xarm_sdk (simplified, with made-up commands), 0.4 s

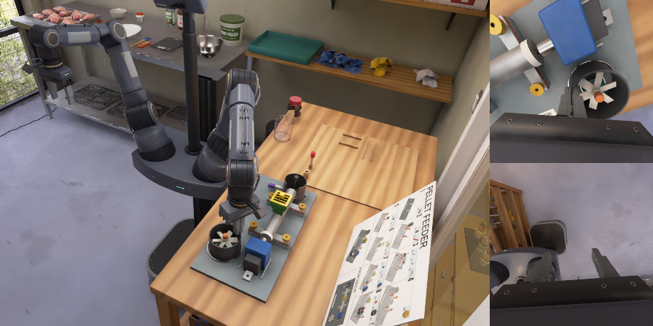R 301 -339 250, 0 0 -100, 0 -100 0, 70. L 409 437 72, 0 0 -100, 87 -50 0, 2. Base. Camera 1072 734 910, -72 -31 -62, -44 90 5
right.set_servo_cartesian([300.8, -339.1, 249.7, -180.0, 0.0, 0.1])
right.set_gripper_position(541)
left.set_servo_cartesian([409.4, 436.6, 71.7, -180.0, 0.0, 60.1])
left.set_gripper_position(12)
base.move(0.0, 0.0, 0.0)

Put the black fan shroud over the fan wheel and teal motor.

right.set_servo_cartesian([301.0, -338.9, 249.7, -180.0, 0.0, 0.1])
left.set_servo_cartesian([409.5, 436.6, 71.0, -180.0, 0.0, 60.1])
left.set_gripper_position(151)
base.move(0.0, -0.1, 0.0)
